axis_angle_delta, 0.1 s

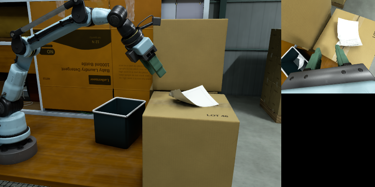R 558 29 351, 49 38 -79, 61 -79 0, 43. Camera 649 -721 494, -18 94 -28, 98 19 0

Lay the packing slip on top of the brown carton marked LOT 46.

position: -3.5 0.4 1.7; rotation: 0.47 0.67 0.58 0.1
